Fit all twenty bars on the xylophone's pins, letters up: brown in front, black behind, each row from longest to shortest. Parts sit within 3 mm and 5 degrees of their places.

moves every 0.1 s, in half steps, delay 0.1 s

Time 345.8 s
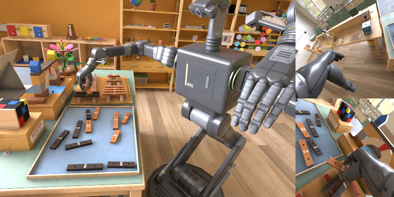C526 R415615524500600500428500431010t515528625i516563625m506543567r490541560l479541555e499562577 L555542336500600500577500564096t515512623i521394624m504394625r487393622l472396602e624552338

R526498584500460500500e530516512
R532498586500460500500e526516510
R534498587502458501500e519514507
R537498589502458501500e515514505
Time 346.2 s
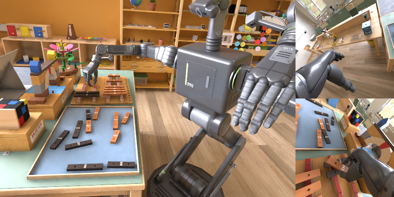C526 R420615541500600499449499414010t515528625i516563625m506543567r490541560l479541555e505566579 L555542336500600500577500564096t515512623i521394624m504394625r487393622l472396602e625552338

R542498589501458498500
R547498587501460498500
R547496587500460500500
R552498589502460501500
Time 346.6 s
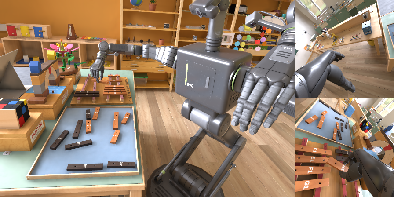C526 R429615559500600499475499403010t515528625i516563625m506543567r490541560l479541555e508567580 L555542336500600500577500564096t515512623i521394624m504394625r487393622l472396602e625552338

R554498590502460501500
R557502589503460499500i500495499
R557508589501460498500
R550518580501464498500
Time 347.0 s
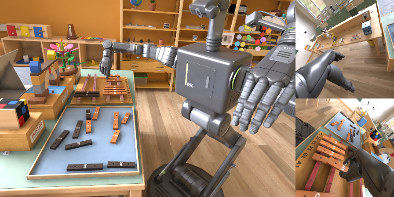C526 R440616577499600499502499400010t515528625i515563626m506543567r490541560l479541555e509566581 L555542336500600500577500564096t515512623i521394624m504394625r487393622l472396602e625552338

R541528562503472499500
R527530540503480499500
R515526520
R505516504
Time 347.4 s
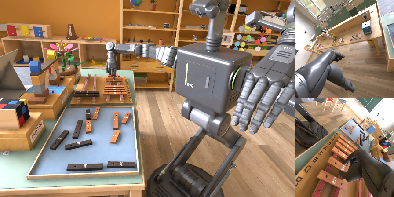C526 R447622587500600499517499401010t515528625i515564626m506543567r490541560l479541555e507566580 L555542336500600500577500564096t515512623i521394624m504394625r487393622l472396602e625552338

R501508498
R499500497
hold
hold
hold
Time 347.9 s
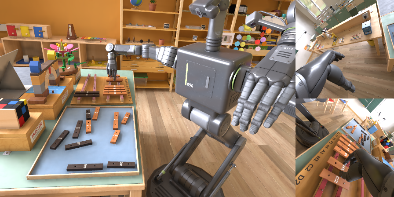C526 R447623587500600499517499401010t515528625i515564626m506543567r490541560l479541555e507566580 L555542336500600500577500564096t515512623i521394624m504394625r487393622l472396602e625552338

hold
R500496496
R498496495
hold
R499498497
hold
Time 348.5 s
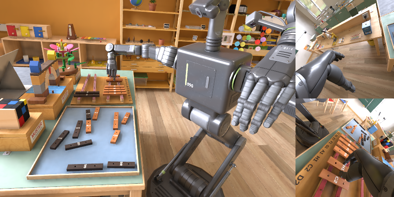C526 R446623587500600500517500401010t515528625i515564626m506543567r490541560l479541555e507566580 L555542336500600500577500564096t515512623i521394624m504394625r487393622l472396602e625552338

hold
R501500498
R501504498
R501506498
R499508497
R499510497
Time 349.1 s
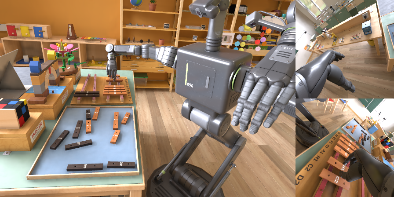C526 R447624587500600499517499401010t515528625i515564626m506543567r490541560l479541555e506567580 L555542336500600500577500564096t515512623i521394624m504394625r487393622l472396602e624552338

R501512498
R501508498
hold
hold
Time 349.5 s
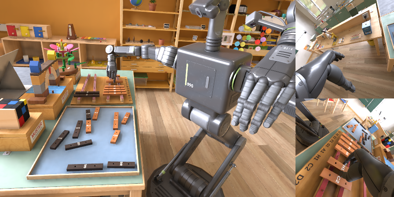C526 R446627587500600500517500401010t515528625i515564626m506543567r490541560l479541555e506567579 L555542336500600500577500564096t515512623i521394624m504394625r487393622l472396602e625552338

hold
R501506498t500503499i500497499
R501512498t500501500i500499500
R501510498t500499500i500501500
Rt500498500i500502500
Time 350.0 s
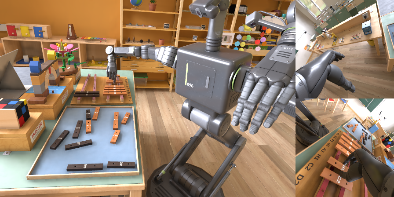C526 R447629587500600499517499401011t515528625i515564626m506543567r490541560l479541555e506568579 L555542336500600500577500564096t515512623i521394624m504394625r487393622l472396602e625552338

Rt500497500i500502500
R501496498t500496500i500503500
R501488498t500494500i500503500
R498474495t500493500
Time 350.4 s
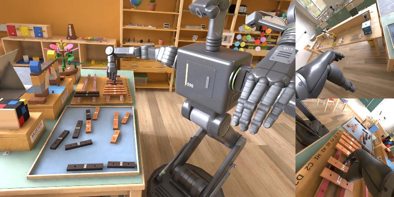C526 R447629587500600500517500401013t515527624i515567626m506543567r490541560l479541555e506568579 L555542336500600500577500564096t515512623i521394624m504394625r487393622l472396602e625552338

R488452483500506500500t500493501
R475438464500514500500t500498500m500500501r500500501l500500501
R460440436500526500500t500502500m500499503r500500502l500499502
R447456417500536500500t500504500m500499504r499500503l500498503e504506502
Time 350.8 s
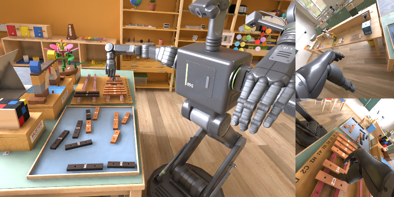C526 R443619582500600500510500401020t515521625i515569626m506543568r490541560l479541555e508566580 L555542336500600500577500564096t515512623i521394624m504394625r487393622l472396602e625552338

R437476405500540500500t500503500r499500503l500498503e501508498
R435488404500542500500m500500502e493508497
R439496406500542500500m500500502r500500502l501500502
R439498404500542500500r500500502
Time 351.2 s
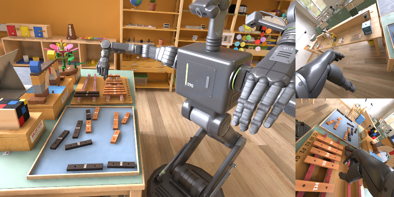C526 R431615564500600500483500401016t515524625i515570626m506542571r490541563l478539558e507567580 L555542336500600500577500564096t515512623i521394624m504394625r487393622l472396602e624552338

R442500403500542500500m500501502
R445500402499542502500r500499501
R449500407499542502500r500499501
R449498407501542503500m500501501
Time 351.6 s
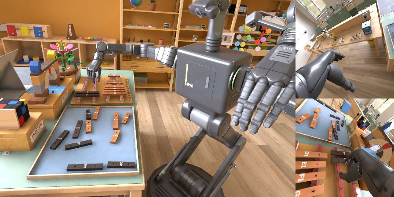C526 R420615546500600500456500410017t515524625i515570626m506543573r490541565l479539559e503565578 L555542336500600500577500564096t515512623i521394624m504394625r487393622l472396602e624552338

R454500407502544501500
R457500409500542500500e465484485
R463498407500542500500e460486481
R465498410499542502500e458484477
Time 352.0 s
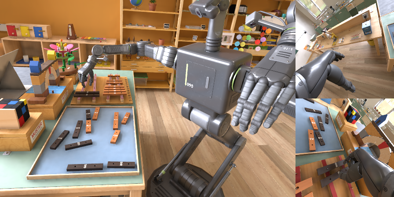C526 R411615527500600500432500427017t515524625i515570626m506544574r490540566l479539559e495561575 L555542336500600500577500564096t515512623i521394624m504394625r487393622l472396602e624552338

R470498410499544502500e455482474
R474498412499544502500e452484466
R478498412500542500500
R482498412500544500500
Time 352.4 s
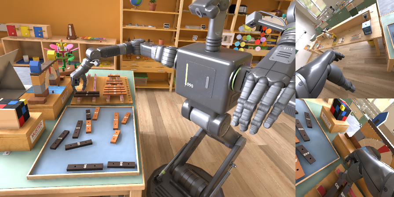C526 R405615510500600500414500449017t515524625i515570626m506544574r490540566l479539559e485558569 L555542336500600500577500564096t515512623i521394624m504394625r487393622l472396602e625552338

R488498414500544500500
R492498414499544502500
R497496414499544502500
R502498417500542500500
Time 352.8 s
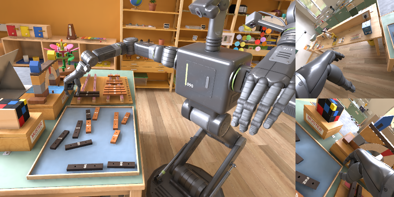C526 R402615492500600500403500477017t515524625i515570626m506544574r490540566l479539559e474556558 L555542336500600500577500564096t515512623i521394624m504394625r487393622l472396602e625552338

R507498417500542500500e441480423
R510498418500542500500e446480419
R515496418502544501500
R521498419500544500500
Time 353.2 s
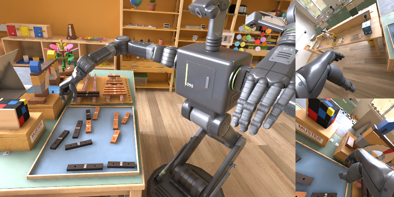C526 R403615476500600500400500505017t515524625i515570626m506544574r490540566l479539559e463552542 L555542336500600500577500564096t515512623i521394624m504394625r487393622l472396602e624552338

R525498421500542500500
R528498423500542500500
R533498423500542500500
R537498422500542500500
